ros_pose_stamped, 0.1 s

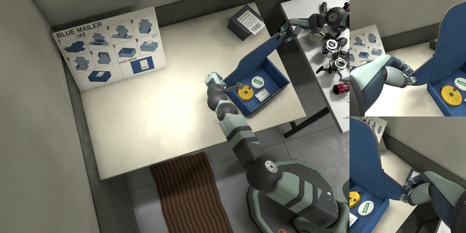R 687 -167 196, -8 55 -83, 100 4 -7, 11, tips 13 26 104, 18 50 106, 3 50 105, -11 50 102. L 688 166 196, -6 -56 -83, -100 3 5, 10, tips 13 -28 105, 17 -50 105, 4 -52 105, -10 -50 102. Base. Camera 413 586 1291, 23 -16 -96, -59 -81 -1
right_pose: {position: {x: 0.6867, y: -0.1671, z: 0.1963}, orientation: {x: -0.670, y: -0.683, z: -0.177, w: 0.231}}
right_gripper: {position: 0.0111}
right_thumb: {thumb_x: 0.0126, thumb_y: 0.0263, thumb_z: 0.1044}
right_index: {index_x: 0.0177, index_y: 0.0497, index_z: 0.1055}
right_middle: {middle_x: 0.0029, middle_y: 0.0501, middle_z: 0.1051}
right_ring: {ring_x: -0.0107, ring_y: 0.0498, ring_z: 0.1023}
left_pose: {position: {x: 0.6877, y: 0.1657, z: 0.1964}, orientation: {x: 0.671, y: -0.681, z: 0.186, w: 0.227}}
left_gripper: {position: 0.0102}
left_thumb: {thumb_x: 0.0130, thumb_y: -0.0281, thumb_z: 0.1048}
left_index: {index_x: 0.0175, index_y: -0.0502, index_z: 0.1054}
left_middle: {middle_x: 0.0038, middle_y: -0.0518, middle_z: 0.1049}
left_ring: {ring_x: -0.0104, ring_y: -0.0501, ring_z: 0.1024}
base: {forward: 0.0000, left: 0.0000, turn_left: 0.000}

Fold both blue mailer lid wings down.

right_pose: {position: {x: 0.6867, y: -0.1671, z: 0.1962}, orientation: {x: -0.670, y: -0.683, z: -0.176, w: 0.230}}
right_gripper: {position: 0.0026}
right_thumb: {thumb_x: 0.0126, thumb_y: 0.0302, thumb_z: 0.1044}
right_index: {index_x: 0.0177, index_y: 0.0437, index_z: 0.1055}
right_middle: {middle_x: 0.0029, middle_y: 0.0451, middle_z: 0.1051}
right_ring: {ring_x: -0.0107, ring_y: 0.0448, ring_z: 0.1023}
left_pose: {position: {x: 0.6878, y: 0.1657, z: 0.1964}, orientation: {x: 0.671, y: -0.681, z: 0.186, w: 0.227}}
left_gripper: {position: 0.0017}
left_thumb: {thumb_x: 0.0130, thumb_y: -0.0331, thumb_z: 0.1048}
left_index: {index_x: 0.0175, index_y: -0.0452, index_z: 0.1054}
left_middle: {middle_x: 0.0038, middle_y: -0.0478, middle_z: 0.1049}
left_ring: {ring_x: -0.0104, ring_y: -0.0441, ring_z: 0.1024}
base: {forward: 0.0001, left: 0.0002, turn_left: 0.000}
